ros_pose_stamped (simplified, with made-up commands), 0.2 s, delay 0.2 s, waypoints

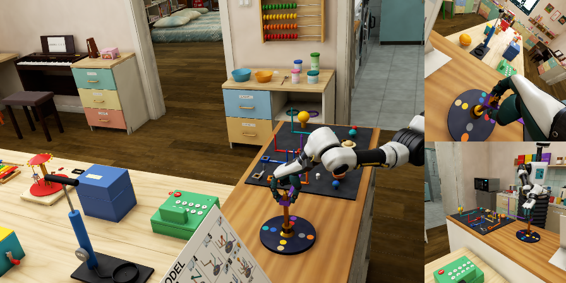R 625 -290 147, 9 5 -99, 62 -79 2, 26, tips 14 26 124, 24 66 126, 7 67 125, -10 43 56, -22 42 51. Base. Camera 1161 557 894, -32 -83 -46, -90 42 -13
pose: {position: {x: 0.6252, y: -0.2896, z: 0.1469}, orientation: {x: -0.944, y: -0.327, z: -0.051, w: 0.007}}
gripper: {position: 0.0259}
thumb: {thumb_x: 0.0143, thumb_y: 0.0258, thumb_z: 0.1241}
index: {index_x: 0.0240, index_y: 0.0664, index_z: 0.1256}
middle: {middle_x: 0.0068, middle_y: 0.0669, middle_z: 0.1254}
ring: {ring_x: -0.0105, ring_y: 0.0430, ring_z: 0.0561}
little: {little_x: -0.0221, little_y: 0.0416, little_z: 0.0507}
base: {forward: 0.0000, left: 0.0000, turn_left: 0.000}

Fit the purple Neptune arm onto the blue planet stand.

pose: {position: {x: 0.6244, y: -0.2898, z: 0.1164}, orientation: {x: -0.939, y: -0.325, z: -0.108, w: 0.032}}
gripper: {position: 0.0116}
thumb: {thumb_x: 0.0180, thumb_y: 0.0562, thumb_z: 0.1132}
index: {index_x: 0.0217, index_y: 0.0496, index_z: 0.1202}
middle: {middle_x: 0.0059, middle_y: 0.0521, middle_z: 0.1201}
ring: {ring_x: -0.0098, ring_y: 0.0424, ring_z: 0.0559}
little: {little_x: -0.0218, little_y: 0.0416, little_z: 0.0506}
base: {forward: 0.0000, left: 0.0001, turn_left: 0.001}
